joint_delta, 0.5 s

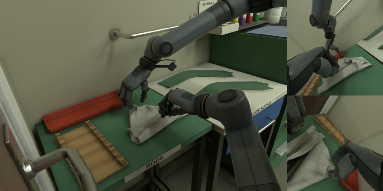R joints 84 30 -95 76 103 -29 -28, 630 73 46, 15 -2 -99, 16 99 0, 42, tips 17 18 124, 26 76 124, 6 76 125, -15 76 121. L joints -5 27 -52 118 -53 -60 73, 473 59 62, 55 2 -84, -84 -1 -55, 0, tips 16 -44 122, 24 -53 125, 6 -52 124, -13 -52 121. Torso joints 625. Camera 125 480 425, 66 -58 -48, -69 -72 -7

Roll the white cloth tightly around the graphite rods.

R469477519458514486461499t500500500i500500500m500500500r500500500 L457540494457383564630500t501498499i500502499m500501500r500500500
